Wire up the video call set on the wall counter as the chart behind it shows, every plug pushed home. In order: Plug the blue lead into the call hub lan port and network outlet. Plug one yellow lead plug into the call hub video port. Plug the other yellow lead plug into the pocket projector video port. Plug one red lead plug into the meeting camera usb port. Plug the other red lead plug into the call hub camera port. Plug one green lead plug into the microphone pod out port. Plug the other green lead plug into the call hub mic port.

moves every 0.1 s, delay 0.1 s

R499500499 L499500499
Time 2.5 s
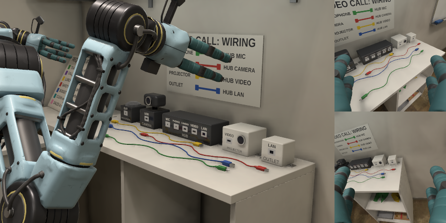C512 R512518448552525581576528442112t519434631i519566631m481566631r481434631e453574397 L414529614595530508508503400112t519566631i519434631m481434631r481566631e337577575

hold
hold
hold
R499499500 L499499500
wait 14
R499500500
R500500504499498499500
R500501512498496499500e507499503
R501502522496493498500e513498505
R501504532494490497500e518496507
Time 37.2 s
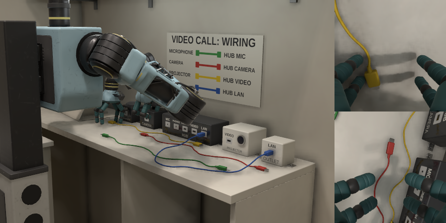C512 R482589642507591540551462577035t519474610i519525610m481526610r481474610e513563555 L434608698492599493426489434072t519544631i519456631m481454631r481545631e367547676

L496483495500498500500t500482499i500526498m500526498r500474498
L502480501502494499500t500500496i500500495m500502496r500499495
L507483505504491497500t500496486i500505482m500507482r500494482
L509488507505487495500t500495483i500501483m500502483r500498483
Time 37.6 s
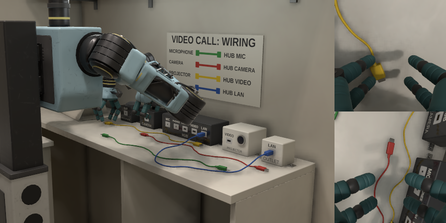C512 R482589642507591540551462577035t519474610i519525610m481526610r481474610e513563555 L434603699493600494429491430052t519536626i519467626m481467626r481533626e365545676

L509493508505486495500t500491485i500506485m500506485r500494485
L508496507505488495500t500496495i500501497m500501497r500499497
L507498505504490496500t500492496i500513493m500513493r500487493
Lt500498497i500501497m500502497r500498497
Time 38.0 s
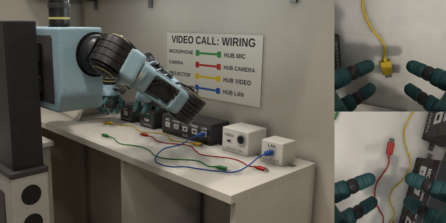C512 R482589642507591540551462577035t519474610i519525610m481526610r481474610e513563555 L437601701499600499439498421035t519526613i519475613m481474613r481526613e365545676

hold
hold
Li500498500
hold
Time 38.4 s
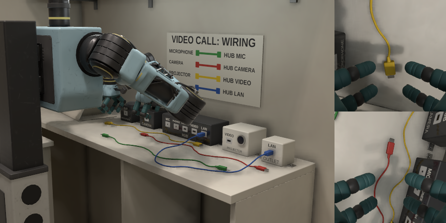C512 R482589642507591540551462577035t519474610i519525610m481526610r481474610e513563555 L437601702500600500441500419035t519525610i519474610m481474610r481525610e365545676

hold
L502509497501498500500t500499499i500502499m500502499r500498499
L504519496501496500500t500495498i500508497m500507497r500493497
L505529495500495500500t500498499i500503499m500503499r500497499
L504532496t500501500i500499500m500499500r500501500
L502529497t500502501
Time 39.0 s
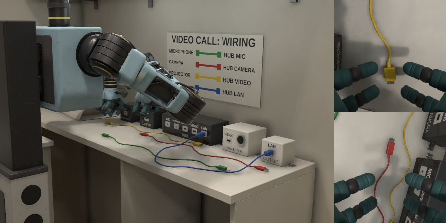C512 R482589642507591540551462577035t519474610i519525610m481526610r481474610e513563555 L439609701500600500444500417029t519523608i519478609m481478609r481522609e367548675

L501523498i500498500m500498500
L499515498
hold
hold
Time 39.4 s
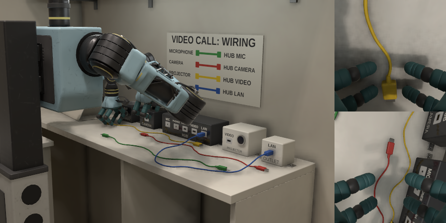C512 R482589642507591540551462577035t519474610i519525610m481526610r481474610e513563555 L439615701500600500445500417032t519524609i519476609m481476609r481524609e367550675

Lt500495500i500505500m500505500r500495500
hold
L500500499t500495500i500505500m500505500r500495500
Lt500495500i500505500m500505500r500495500
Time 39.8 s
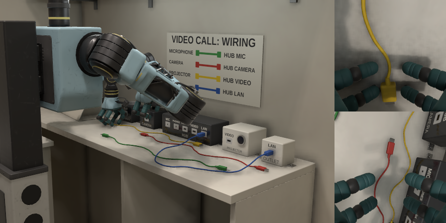C512 R482589642507591540551462577035t519474610i519525610m481526610r481474610e513563555 L439615701500600500445500417024t519520609i519480609m481480609r481520609e367550675

Lt500495500i500505500m500505500r500495500
Lt500495500i500505500m500505500r500495500
Lt500495500i500505500m500499500r500501500
Lt500495500i500505500m500499500
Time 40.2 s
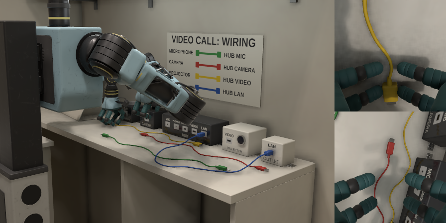C512 R482589642507591540551462577035t519474610i519525610m481526610r481474610e513563555 L439615701500600500445500417012t519514609i519485609m481483609r481517609e367550675

Lt500495500i500505500
Lt500495500i500505500
Lt500495500i500505500
Lt500495500i500505500
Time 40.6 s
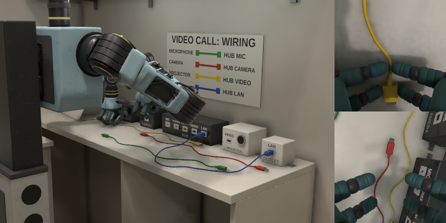C512 R482589642507591540551462577035t519474610i519525610m481526610r481474610e513563555 L439615701500600500445500417000t519507609i519492609m481482609r481518609e367550675

Lt500495500i500505500
Lt500497500i500505500
Lt500497497i500505496m500506497r500495497
Lt500491492i500514488m500515491r500486491
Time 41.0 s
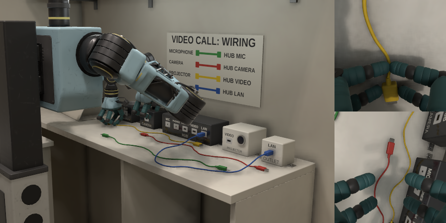C512 R482589642507591540551462577035t519474610i519525610m481526610r481474610e513563555 L439614701500600500445500417000t519506611i519492611m481482609r481518609e367550675

Lt500486486i500520479m500521483r500479483
Lt500486486i500521479m500521482r500479483
hold
Li500519480
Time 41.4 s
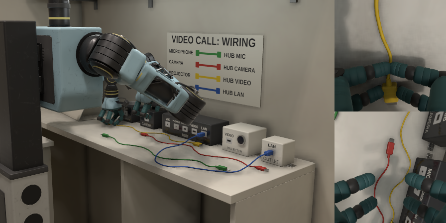C512 R482589642507591540551462577035t519474610i519525610m481526610r481474610e513563555 L439615701500600500445500417000t519505609i519494608m481484608r481515607e367550675

hold
hold
R499501501498500500500 L497491498
R499503503496500501500 L490484498500502500500
R498506506494500501500 L475482497500504500500
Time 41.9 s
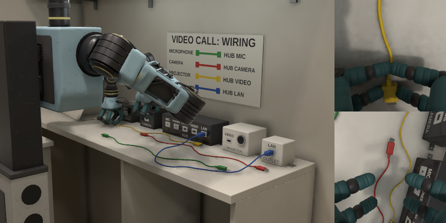C512 R482590642507592538551464578035t519474610i519525610m481526610r481474610e512562556 L437612701500600500444500417000t519505608i519494608m481484608r481515607e366549675

R498507507493500501500 L459485496500507500500
R497508509492500502500 L446489495500509500500
R497509510490500502500 L439490494500511500500
R496511511489500502500 L436491492500511501500
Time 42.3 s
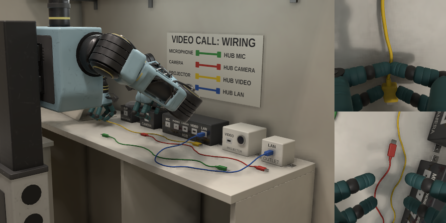C512 R481593646505596529552473581035t519474610i519525610m481526610r481474610e510561561 L421609699500600501436501423000t519505608i519494608m481484608r481515607e353540673

R496512512488500502500 L436491490500511501500
R496513513487500502500 L436492489500510501500
R496513513487500502500 L436493491499508500500e468442474
R496512513488500502500 L439494502499507500500
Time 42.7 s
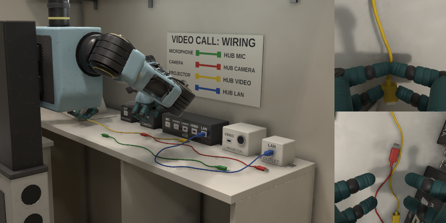C512 R480597649503599516552485584035t519474610i519525610m481526610r481474610e504559570 L404607697500600501429501429000t519505608i519494608m481484608r481515607e341521666

R497511512490500502500 L445494516499505500500r500481484
R497509510491500502500 L454496530
R498508508492500502500 L464497539500502500500
R498506507493500501500 L471498536
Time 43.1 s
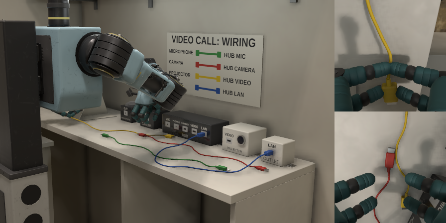C512 R479600653501600504552496585035t519474610i519525610m481526610r481474610e498555576 L388606706501600500426500433000t519505608i519494608m481484608r481515607e337513661

R498505505495500501500 L477498529
L485498517
R499501500
hold
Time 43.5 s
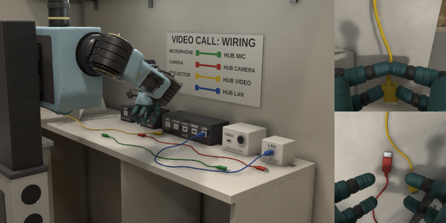C512 R479601654500600500552500585035t519474610i519525610m481526610r481474610e495554579 L383606711501600500426501433000t519505608i519494608m481484608r481515607e337514661

R500500499500500500500
L499499499500500501500
hold
hold
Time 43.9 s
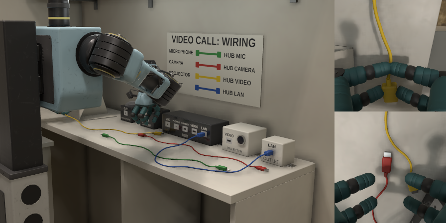C512 R479602654500600500552500585035t519474610i519525610m481526610r481474610e495554579 L383606712500600500426500433000t519505608i519494608m481484608r481515607e337514662

R500499498
Rt500496504i500504504m500504504r500496504
R499497499499503501500t500485515i500517519m500517519r500483519
R498494500498506501500t500473520i500526520m500526520r500474520
R495490501497511502500t500466515i500535515m500535515r500465515
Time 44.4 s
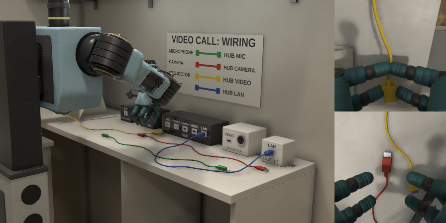C512 R479601654499600499554501584065t518459625i519540625m481540625r481460625e495553580 L383606712500600500426500433000t519505608i519494608m481484608r481515607e337514662

R494487502497514503500 Lt500487488
R493486502496516504500m500515501e493487510
R493486502496516504500t500496499e495484510
R494487501497514503500t500499500e498484508
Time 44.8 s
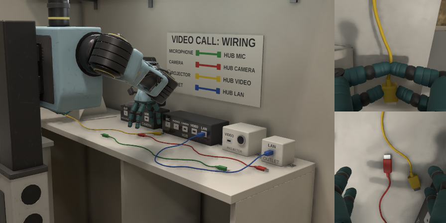C512 R477598655496600496565506576112t518435631i519565631m481565631r481435631e493550583 L383606712500600500426500433000t519505608i519494609m481484608r481515607e337514662

R495489501498512502500e498486507
hold
R498496499499504501500
hold
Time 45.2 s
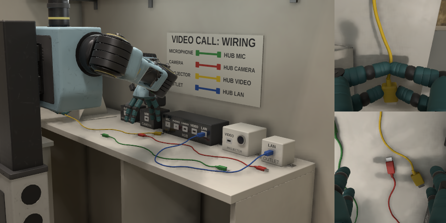C512 R475595656493600494574509567112t518434631i519566631m481566631r481434631e493547584 L383606712500600500426500433000t519505608i519494609m481484608r481515607e337514662

hold
hold
R503507501
R506516503
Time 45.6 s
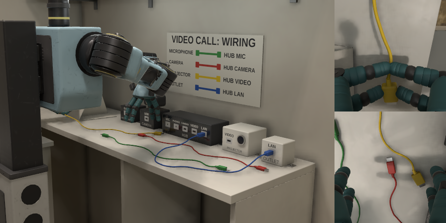C512 R475595656493600494574510566112t518434631i519566631m481566631r481434631e492547584 L383606712500600500426500433000t519505608i519494609m481484608r481515607e337514662

R508524505
R508529505
R505528503
R502525500t500505500i500495500m500495500r500505500
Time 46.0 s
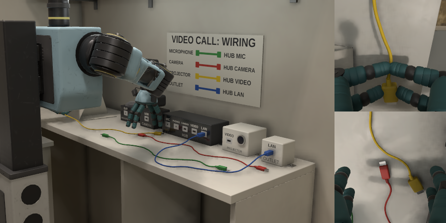C512 R478603658493599493574510566112t518434631i519566631m481566631r481434631e489547585 L383606712500600500426500433000t519505608i519494609m481484608r481515607e337514662

R495516494
R488509488
R482503483t500504500i500496500m500496500r500504500
R478501479t500504500i500496500m500496500r500504500
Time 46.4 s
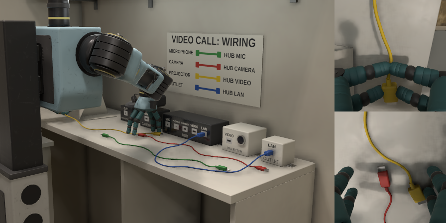C512 R475607656493600494574509566104t518440631i519560632m481561631r481440631e490551583 L383606712500600500426500433000t519505608i519494609m481484608r481515607e337514662

R479500479t500504500m500496500r500504500
R482499482i500496501m500495501r500505501
R489491488t500512501i500481502m500480502r500519502
R496483495500501500500t500503501i500496501m500495501r500504501
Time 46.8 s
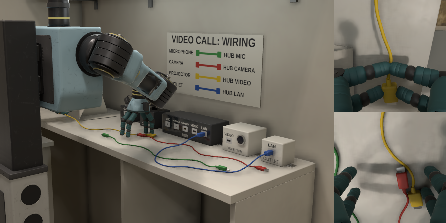C512 R469607651493600494574509567090t518446632i519553633m481553632r481448633e493556580 L383606712500600500426500433000t519505608i519494609m481484608r481515607e337514662

R505481503501505498500t500513501i500481501m500480501r500519501
R512484509502510497500t500506499i500499498m500498498r500501498
R516489512503513495500t500507495i500497496m500496493r500503495
R516494512504514495500t500508486i500497488m500493484r500504486
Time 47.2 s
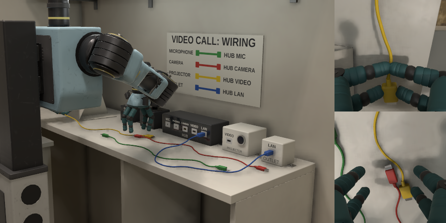C512 R472602653495600496579506560070t519457631i519543632m481542631r481457632e493553581 L383606712500600500426500433000t519505608i519494609m481484608r481515607e337514662

R514497511504512495500t500514482i500489484m500487482r500513482
R511498508503510496500t500513485i500486483m500488485r500514484
R507499505t500509490i500488487m500491490r500511488
R504499502t500503496i500495494m500497496r500504495
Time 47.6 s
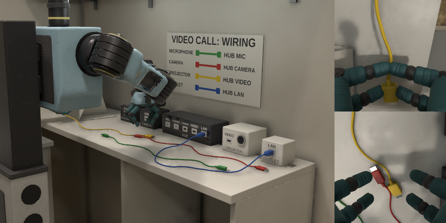C512 R476601657500600499586501551039t519473611i519528613m481527612r481473613e493552582 L383606712500600500426500433000t519505608i519494609m481484608r481515607e337514662

Rt500502498i500497496m500498497r500502497
Rt500502499i500497499m500498499r500503499
Rt500509496i500487494m500488494r500513494
Rt500499500i500499499m500500499r500500499
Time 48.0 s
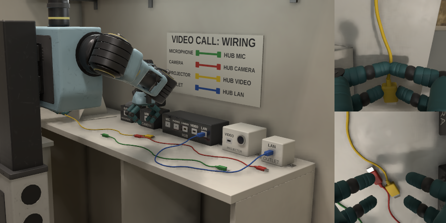C512 R476601657500600500587500550031t519477609i519524611m481523610r481477610e492552582 L383606712500600500426500433000t519505608i519494609m481484608r481515607e337514662

Rt500497501r500497500
hold
hold
hold
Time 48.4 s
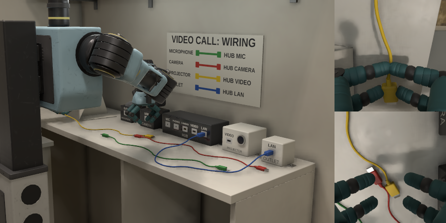C512 R476601657500600500587500550035t519474610i519525610m481526610r481474610e492552582 L383606712500600500426500433000t519505608i519494609m481484608r481515607e337514662

Ri500501500
R500500498500499500500t500501500i500499500m500499500r500501500
R500501497500496500500t500506497i500492496m500492496r500508496
R500503496500491500500t500501499i500499499m500498499r500502499e503498499
R500504494501486500500t500507495i500490494m500490494r500510494
R500505494501483500500t500499501i500502501m500502501r500498501
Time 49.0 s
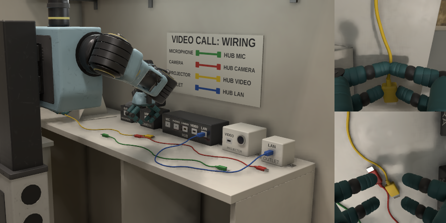C512 R476602656500600500584500555028t519477609i519522609m481521608r481478608e494552581 L383606712500600500426500433000t519505608i519494609m481484608r481515607e337514662

R499506493500480500500t500499501i500503501
R499507493500479500500
R499507493500478500500
R499508493500479500500t500499500
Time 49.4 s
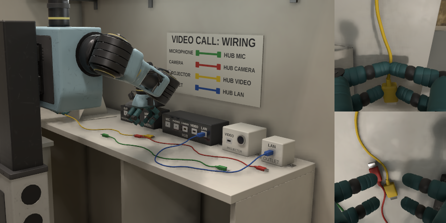C512 R476604655500600500570500571030t519477609i519523609m481523609r481477609e495553580 L383606712500600500426500433000t519505608i519494609m481484608r481515607e337514662

R500510493500480500500
R500513494500484500500
R500518495500489500500
R501518498
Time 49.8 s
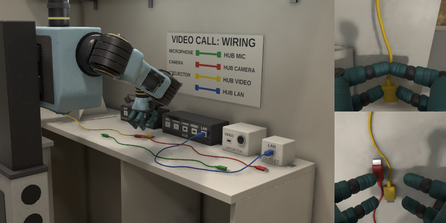C512 R476608653500600500553500585031t519476609i519524609m481523609r481477609e496554579 L383606712500600500426500433000t519505608i519494609m481484608r481515607e337514662

R503513503
R505507507
R506502509
R506501507
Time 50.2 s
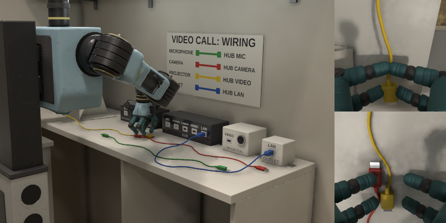C512 R477612655500600500552500586031t519476609i519524609m481523609r481477609e494554580 L383606712500600500426500433000t519505608i519494609m481484608r481515607e337514662

R505502501
R503505497
R502508495
R501510496
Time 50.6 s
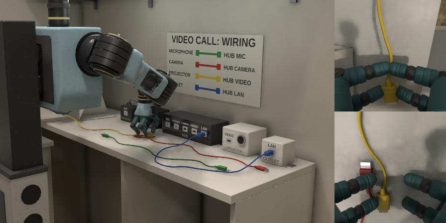C512 R478612656500600500552500586030t519477608i519524609m481523609r481477608e493554580 L383606712500600500426500433000t519504608i519494609m481484608r481515607e337514662

Rt500502501i500497500m500497500r500502501
Rt500503502i500495500m500495500r500503502
Rt500503502
Rt500503502i500495500m500495500r500502503
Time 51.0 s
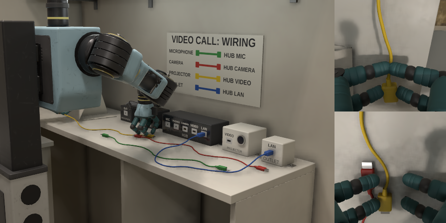C512 R478613655500600500552500586023t519482607i519520609m481520609r481480606e493554580 L382606711500600500426500433000t519504608i519494610m481484608r481515607e337514662

Rt500503502i500495500m500495500r500502503 L501500500
Rt500503502i500495500m500495500r500502503
Rt500503502i500495500m500495500r500497503
R503507500t500503502i500495500m500495500r500497503
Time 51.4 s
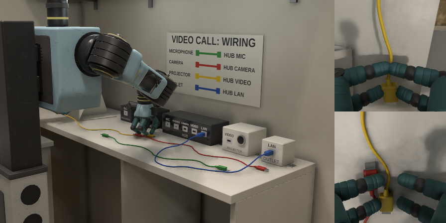C512 R478613655500600499552500586011t519487608i519515609m481515609r481481606e493554580 L382606711500600500426500433000t519504608i519494610m481484608r481515607e337514662

Rt500504501i500495500m500495500
Rt500504501i500495500m500495500r500497504
R502506499t500504500i500495500m500495500r500497504
Rt500504500i500495500m500501500
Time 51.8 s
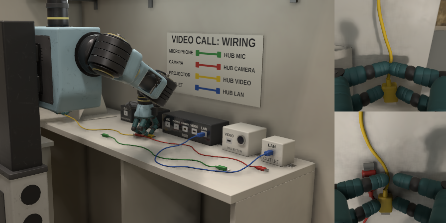C512 R478614655501600499552500586000t519493609i519509609m481509609r481479605e493554580 L382606711500600500426500433000t519504608i519494610m481484608r481515607e337514662

Rt500501500i500499500m500499499r500498504
Rt500504497i500493495m500492495r500506501
Rt500509492i500486488m500484488r500514496
Rt500512488i500482481m500480481r500519490
